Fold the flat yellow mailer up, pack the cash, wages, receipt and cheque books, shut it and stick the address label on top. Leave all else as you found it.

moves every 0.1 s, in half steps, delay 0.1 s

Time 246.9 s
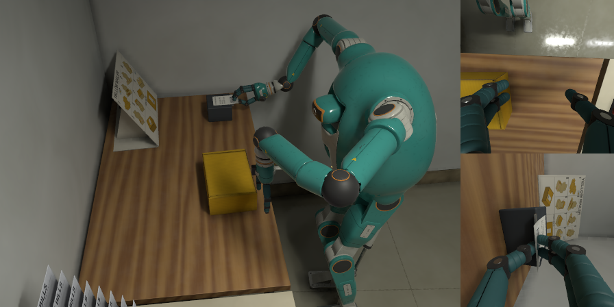C539 R497790720404526490474403498000t500494645i512507646m488507646e591713738 L517769533500600500508500400090t500554646i512447646m488447647e561705473

R520462503
R520454503
R523450503
R523444503500500497500
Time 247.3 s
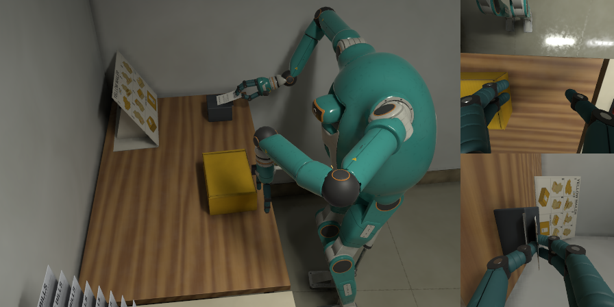C539 R501781720404526490474403498000t500494645i512507646m488506646e593700738 L517769533500600500508500400090t500554646i512447646m488447647e561704473

R521440499499500494500
R509432479501500488500
R493432454502498484500
R472452425502498484500
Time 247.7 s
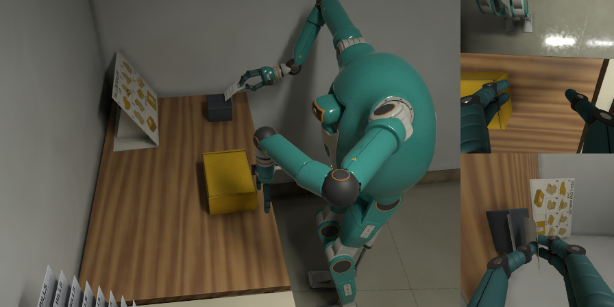C539 R505770719405531491469405498000t500494645i512507646m488506646e592685736 L517769533500600500508500400090t500554646i512447646m488447647e561705473

R456478403501498488500
R449490395500498490500
R448490394500498490500
R449490393502498491500
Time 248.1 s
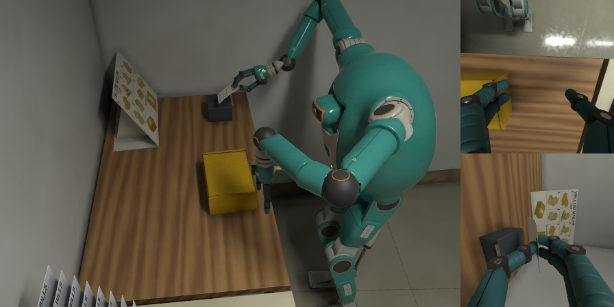C539 R495763697409541490459409496000t500494645i512507646m488506646e589689736 L517769533500600500508500400090t500554646i512447646m488447647e561705473

R449492393502498491500e446586501
R449492393501498488500
R452492392501498488500
R460496391501498488500
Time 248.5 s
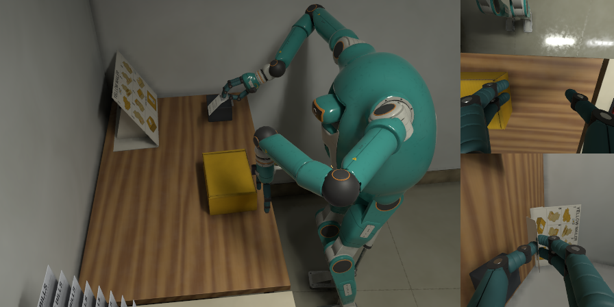C539 R485761676412546490454411495000t500494645i512507646m488506646e579703735 L517769533500600500508500400090t500554646i512447646m488447647e561704473

R468494387502498491500
R481496384502498491500e405562437
R492498383502498491500t500510496e406554428
R505498382500500493500e415550420
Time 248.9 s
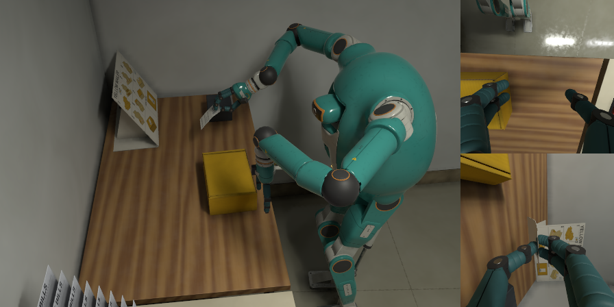C539 R478760648416554489447416493000t500494645i512507646m488506646e554722721 L517769533500600500508500400090t500554646i512447646m488447647e561704473

R516500384499500494500e423550413
R525498385501500496500e431544406
R529506386502500494500e437542398
R531500385501498496500e444534392
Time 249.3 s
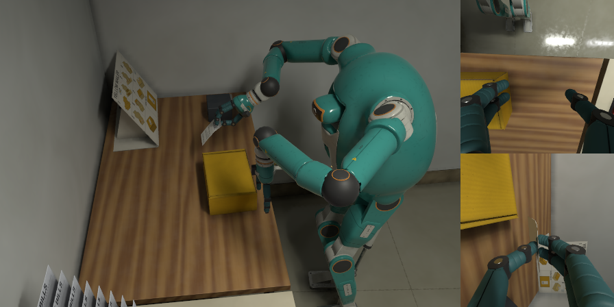C539 R482761623419558489443418492000t500494645i512507646m488506646e538732700 L517769533500600500508500400090t500554646i512447646m488447647e561704473

R532504386499498494500e452530388
R530502395499500494500e462524392
R525500408e472514402
R519502429500500497500
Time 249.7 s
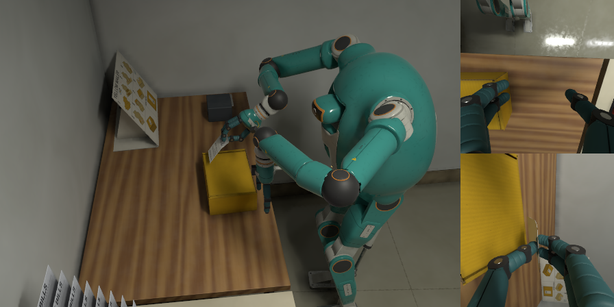C539 R488761599421560489440420492000t500494645i512507646m488506646e530737677 L517769533500600500508500400090t500554646i512447646m488447647e561704473

R513502454
R506500479
R502500494500498500500
hold
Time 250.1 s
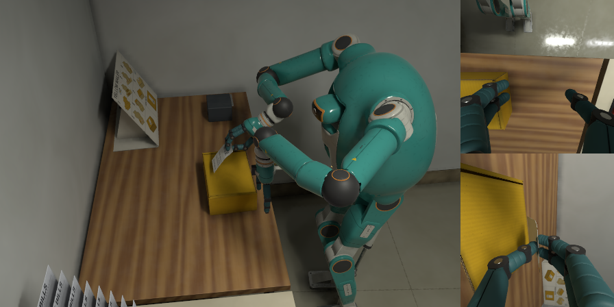C539 R491761591422561489439421492000t500494645i512507646m488506646e529738671 L517769533500600500508500400090t500554646i512447646m488447647e561704473

hold
R500510500
R501520498
R501524498
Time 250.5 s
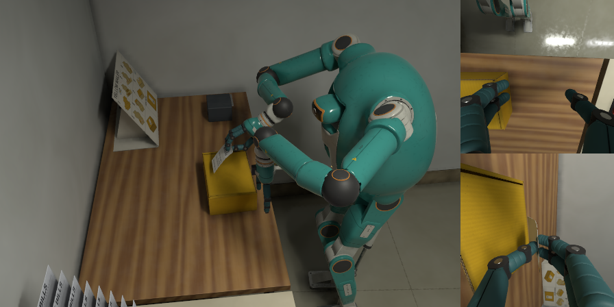C539 R491763591422561488439421491000t500494645i512507646m488506646e529739671 L517769533500600500508500400090t500554646i512447646m488447647e561704473

R501522498
R508528499
R517534501
R523538503500500497500
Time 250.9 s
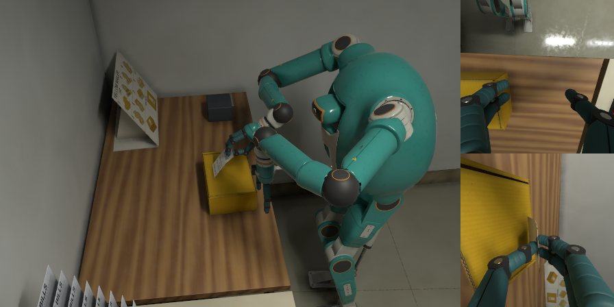C539 R492769591422561488439421491000t500494645i512507646m488506646e531743671 L517769533500600500508500400090t500554646i512447646m488447647e561704473

R525540504501500496500e510516503
R523540503502500491500e509512502
R519536502503500487500e507512500
R513530503501500486500e506510499
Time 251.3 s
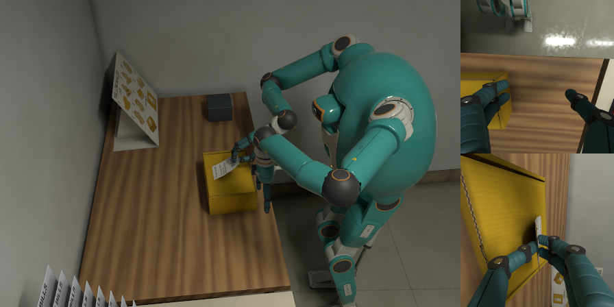C539 R497776591424564489437423491000t500494645i512507646m488506646e533745672 L517769533500600500508500400090t500554646i512447646m488447647e561704473

R507524500503500487500
R502512501502500491500
R500504500499500494500
R500502500500500497500
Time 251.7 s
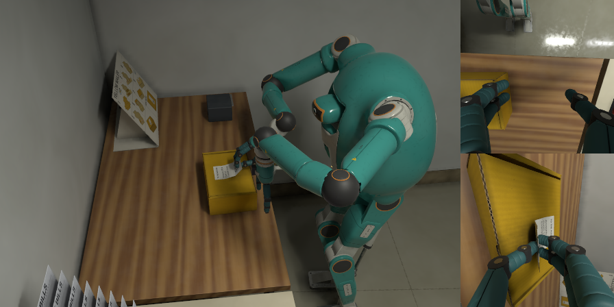C539 R499781592430571490430429490000t500494645i512507646m488506646e534747672 L517769533500600500508500400090t500554646i512447646m488447647e561704473

hold
R500500500
hold
R500498500501500498500t500507497i500492497m500492497
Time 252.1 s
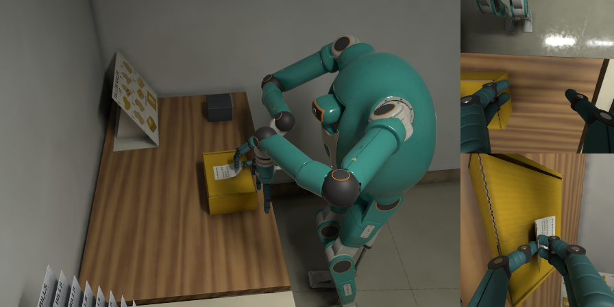C539 R499782592431572489429430490000t500494645i512507646m488506646e534747672 L517769533500600500508500400090t500554646i512447646m488447647e561704473

R496498499504500485500t500503499i500497499m500497499
R491496498505500471500t500499500i500501500m500501500
R488494499504500465500t500498500i500502500m500502500
R488496499504500462500t500500499i500500499m500500499
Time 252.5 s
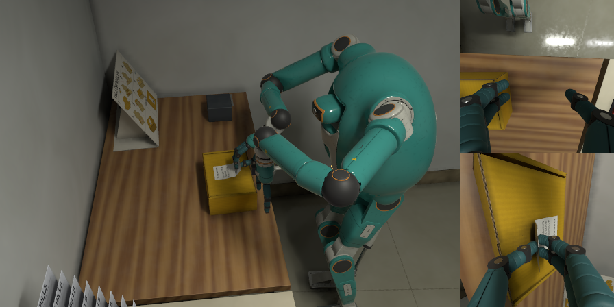C539 R498781591442581491420441489000t500493645i512508647m488507647e532744670 L517769533500600500508500400090t500554646i512447646m488447647e561704473

R488498499505500461500t500499500i500501500m500501500
R488500499506500462500t500496500i500504500m500504500
R487502497506500459500t500486500i500511500m500511500
R487504497506498456500t500492500i500504500m500504500
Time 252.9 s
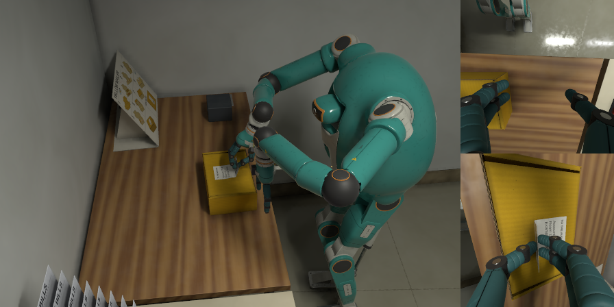C539 R496781591467594495407467487003t500490645i512510646m488510647e529741665 L517769533500600500508500400090t500554646i512447646m488447647e561704473

R487508497507498452500t500485500i500509500m500509500
R485510496509500449500t500491500i500504500m500505500
R487512497508500450500t500487499i500508500m500509500
R488514499506500456500m500506500
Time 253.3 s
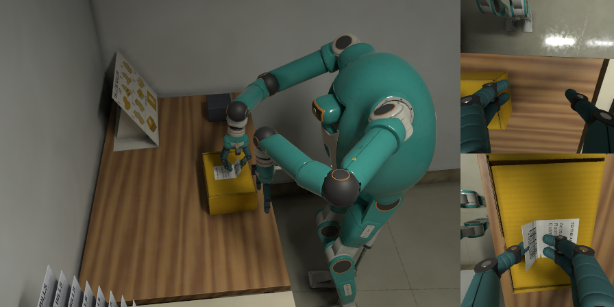C539 R494783591504600501401504486026t500475645i512518646m488518646e526736654 L517769533500600500508500400090t500554646i512447646m488447647e561704473

R491512498503500470500t500491499i500507500m500507500
R494506498503500482500t500492500i500508500m500507500
R500504500502500491500i500508501m500509501
Rt500491500i500513501m500514501
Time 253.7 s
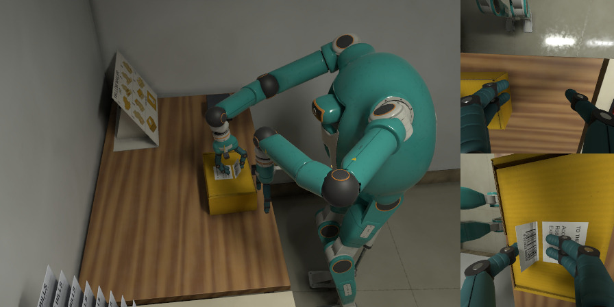C539 R492785591524597503404524486036t500468644i512522645m488521645e526733647 L517769533500600500508500400090t500554646i512447646m488447647e561704473

R504502501i500515502m500515502
R502502501t500497501i500517502m500517502
Rt500502501i500516501m500517502
R496504502t500500501i500519501m500520501
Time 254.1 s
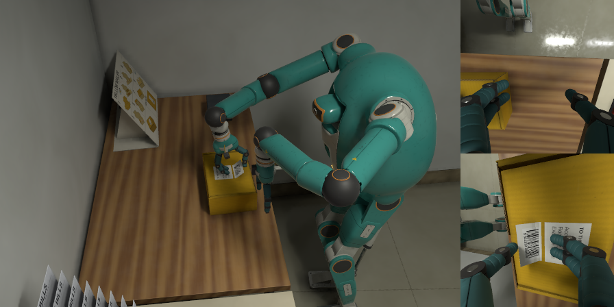C539 R493784590525597503404525486053t500460645i512531646m488531646e526732646 L518769533500600500508500400090t500554646i512447646m488447647e561704473

Ri500518500m500519500
R495506504t500497500i500518500m500519500
Rt500496500i500518500m500519500
R492508504t500495500i500516500m500518500
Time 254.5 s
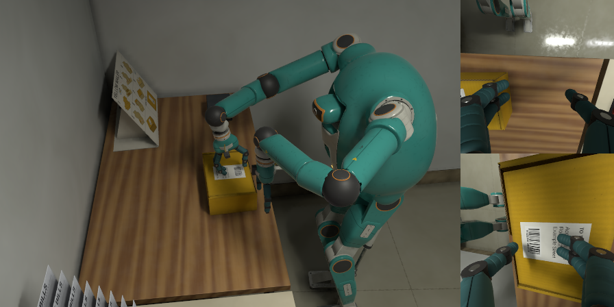C539 R493783590525597503404525485065t500460645i512542646m488542646e526732646 L518769533500600500508500400090t500554646i512447646m488447647e561705473

Rt500495500i500516499m500518499
R495510504t500495500i500515499m500517499
R495510504
R494510505502502501500i500510500m500513500
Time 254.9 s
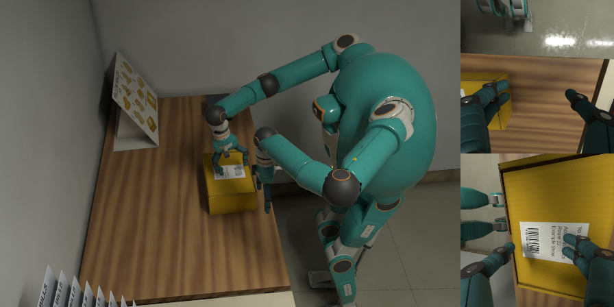C539 R493782590524597503404524485078t500455645i512550646m488549645e525732646 L518769533500600500508500400090t500554646i512447646m488447647e561705473

R492512504500502503500i500507500m500510500
R489512504499500504500i500504500m500507500
R483512502500500507500i500502501m500506501
R482512501500502510500i500500501m500505501
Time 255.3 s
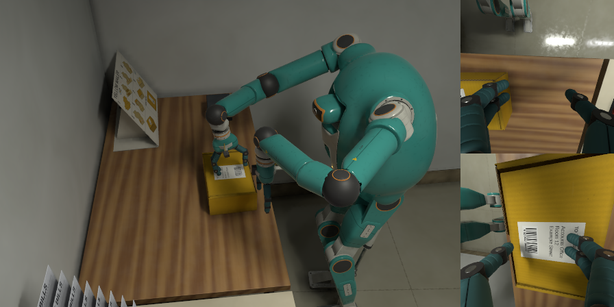C539 R492783590520598502403520485083t500453645i512554646m488552646e525732647 L518769533500600500508500400090t500554646i512447646m488447647e561705473

R484514501499502514500i500498501m500504501
R488514503498500519500i500496500m500503500e500506523
R490516503497500520500i500496500m500503500
R493516502496502522500i500495500m500502500
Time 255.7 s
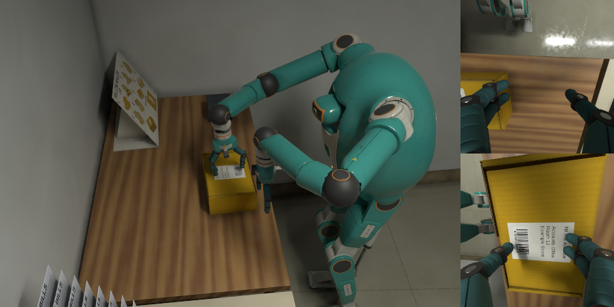C539 R488784590507600501401507485082t500453645i512552647m488551647e525733652 L517769533500600500508500400090t500554646i512447646m488447647e561704473

R496514502497502518500i500495500m500501500
R496512502498500509500m500500501
R499508502500500503500i500497500m500498500
R499508502t500501500i500496500
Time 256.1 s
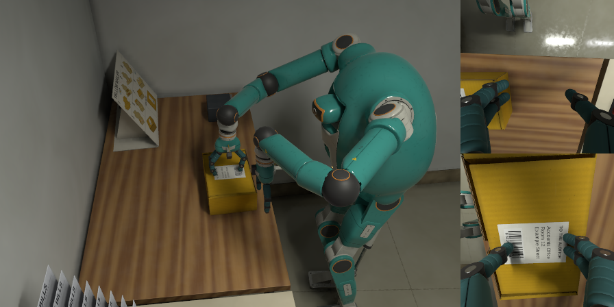C539 R487786590497600499401497485079t500452645i512547646m488550647e526735655 L517769533500600500508500400090t500554646i512447646m488447647e561704473

Rt500515499i500487500m500488500
Rt500528496i500478498m500478498
Rt500529495i500478498m500476498
R502508501500500500500t500512498i500490499m500483499
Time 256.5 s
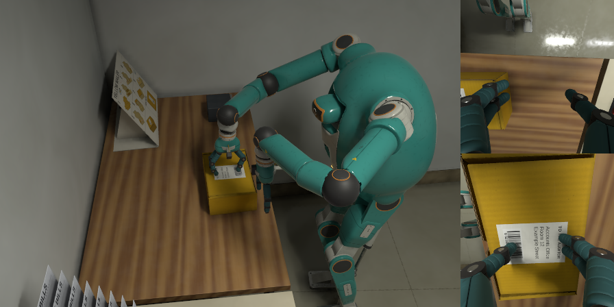C539 R487786590496600499401496485051t500470644i512533646m488544646e526735654 L517769533500600500508500400090t500554646i512447646m488447647e561704473

R503508502t500485503i500509502m500498501
Rt500474504i500520502m500511501
Ri500519501m500514501
Rt500482501i500516500m500514500
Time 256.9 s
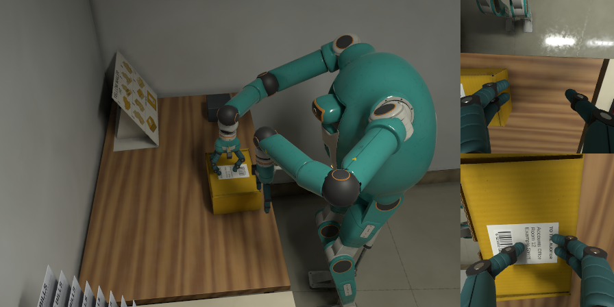C539 R487786590496600499401496485051t500468645i512534646m488537647e526735655 L517769533500600500508500400090t500554646i512447646m488447647e561704473

R500512503t500486500i500506499m500510499
Rt500488500i500501500m500508500
R500512503
hold
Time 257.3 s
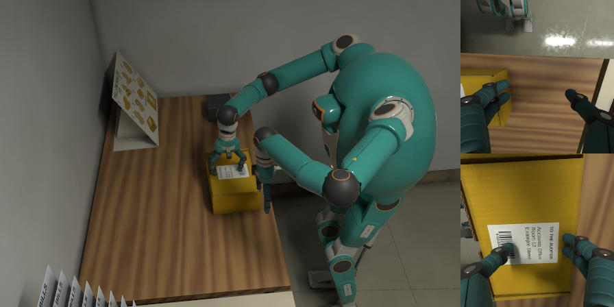C539 R487786590497600499401497485082t500449645i512548646m488548646e526735655 L517769533500600500508500400090t500554646i512447646m488447647e561704473

R500512503t500498500i500498500
Rt500499500m500503500
R500514503t500501500i500497500m500502500
hold
Rt500502500m500501500
Rt500503501m500500501
R500510503t500496501i500505501m500507501
R500496503i500506501m500508501
R499478504t500495500i500507500m500508500
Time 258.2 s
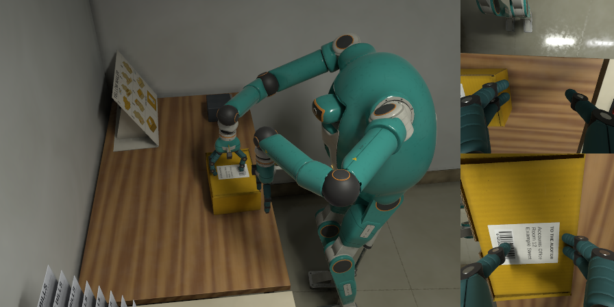C539 R488786590497600499401497485083t500449645i512547647m488549646e526735655 L518769533500600500508500400090t500554646i512447646m488447647e561704473

R500452507t500499500m500504500
R507440518500496500500i500501500m500498500
R516450545500490500500t500501500m500497500e493472552
R527462574500484500500i500499500e494466586
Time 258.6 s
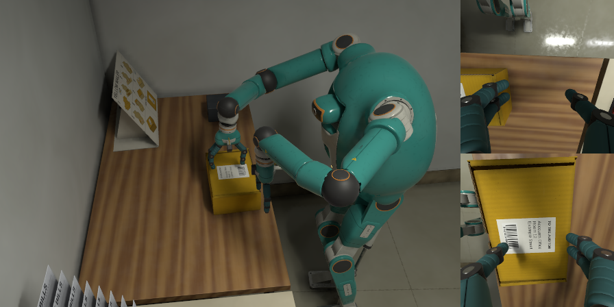C539 R489776593497600499401496483093t500445646i512553647m488555647e524730661 L517769533500600500508500400090t500554646i512447646m488447647e561704473

R535470592501480498500e501460607
R539474603502476497500e513470611
R541476607502476497500e522462613
R543476608501476496500m500499500e532458613
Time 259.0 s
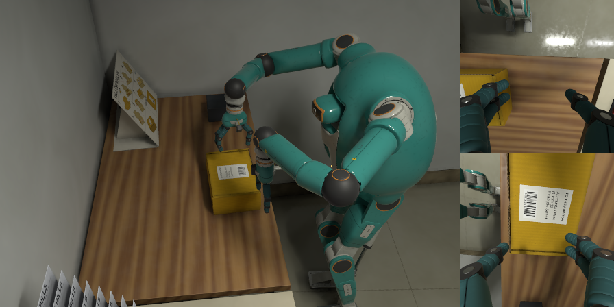C539 R495769610497600499405496470091t500446646i512553647m488554647e525725678 L517769533500600500508500400090t500554646i512447646m488447647e561704473

R541474607500476497500
R541478604501476498500
R537478596502478497500
R532480583502482497500
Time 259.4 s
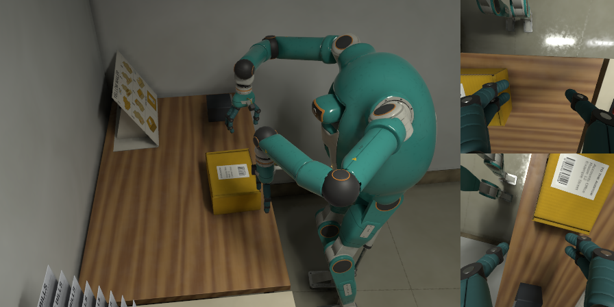C539 R505763636498600499412498452090t500445646i512552647m488553647e537716706 L517769533500600500508500400090t500554646i512447646m488447647e561704473

R524486561502486497500
R515492539501490498500
R505496519
hold
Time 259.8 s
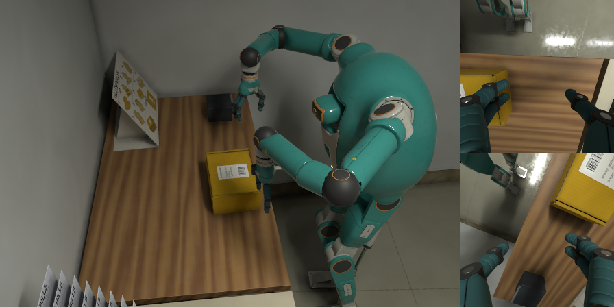C539 R510760647499600499417499444090t500445646i512552647m488553647e543713714 L517769533500600500508500400090t500554646i512447646m488447647e561704473

R500502500
hold
hold
hold
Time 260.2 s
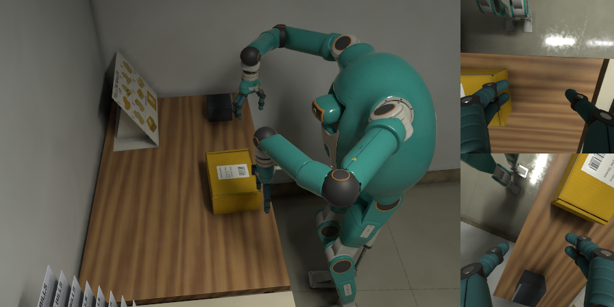C539 R510760648499600499417499444090t500445646i512552647m488553647e543713714 L517769533500600500508500400090t500554646i512447646m488447647e561704473

hold
hold
hold
hold
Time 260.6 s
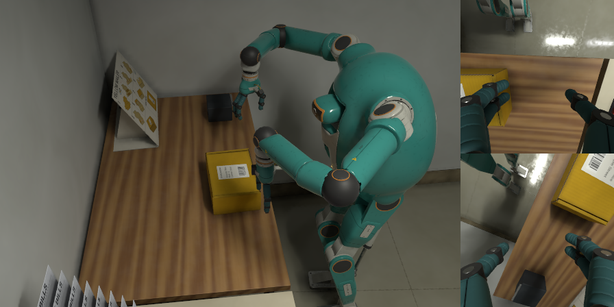C539 R510760648499600500417499444090t500445646i512552647m488553647e543713714 L517769533500600500508500400090t500554646i512447646m488447647e561704473

done
